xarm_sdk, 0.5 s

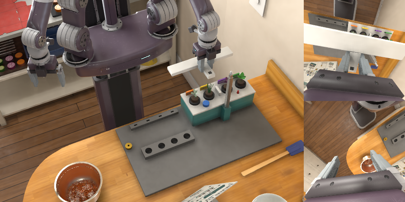R 182 -334 371, 0 0 -100, 42 91 0, 94. L 344 246 353, 1 0 -100, -1 100 0, 29. Base. Camera 1324 -329 1519, -60 21 -77, 38 92 -5
right.set_servo_cartesian([182.1, -333.9, 371.0, -179.8, 0.2, 155.2])
right.set_gripper_position(850)
left.set_servo_cartesian([343.9, 246.4, 352.7, -180.0, 0.5, -179.5])
left.set_gripper_position(264)
base.move(0.0, 0.0, 0.0)

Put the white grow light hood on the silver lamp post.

right.set_servo_cartesian([182.3, -333.0, 371.2, -179.9, 0.1, 155.2])
left.set_servo_cartesian([344.9, 332.4, 351.1, -180.3, 0.4, -179.5])
left.set_gripper_position(0)
base.move(0.1, 0.0, 0.0)
